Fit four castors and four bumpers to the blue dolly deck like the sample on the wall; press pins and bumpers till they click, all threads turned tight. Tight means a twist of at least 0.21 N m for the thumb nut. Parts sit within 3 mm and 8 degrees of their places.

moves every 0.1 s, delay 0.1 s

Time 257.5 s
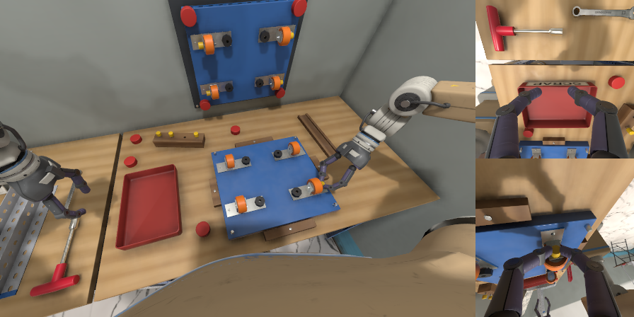C555 R567624313450579465526475407009t500489644i500515646e623540294 L401603291500600500471500596042t500530646i500471647e371511251

hold
R495498497t500530481i500454467 L502501508502503501500t500495500i500505500
R499498498t500511495i500481493 L507502518505508502500
R499498499t500499500i500501500 L512503528508514503500t500495500i500505500
R500497499t500497500i500503500 L516503535511519505500t500495498i500507498
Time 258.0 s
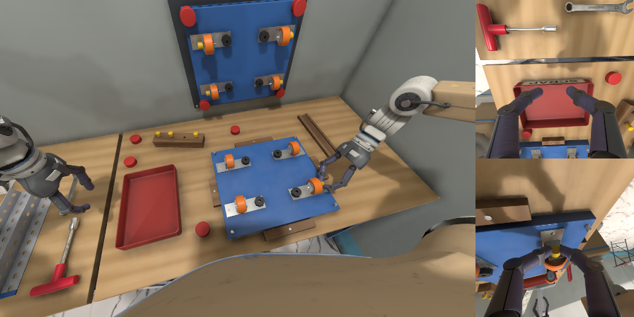C555 R568624313450579465527475407010t500488644i500515646e623540293 L402604295499600503476497597035t500526646i500474647e373511254

R503490500501500500500t500496500i500504500 L519504540513524509500t500484495i500522492
R505483502502500498500t500492501i500506500 L521504543516528512500t500495499i500508498
R498478504505499494500i500505500 L521504542516530514500t500505502i500495502
R485477506509498489500t500495501 L518504539515529516500t500509503e522512524
R475478508512498485500 L517504538515528518500e523513523
